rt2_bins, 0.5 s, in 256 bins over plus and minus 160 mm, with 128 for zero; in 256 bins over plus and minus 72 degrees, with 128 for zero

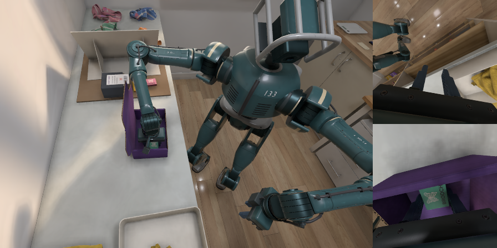R 413 -270 20, -9 -8 -99, 64 -77 0, 53. L 476 186 160, -1 -24 -97, 100 -7 0, 34. Base. Camera 737 43 815, -53 -26 -81, -56 83 10

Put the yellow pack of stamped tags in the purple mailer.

0 131 125 175 128 128 128 37 103 186 129 126 129 134 177 128 128 128
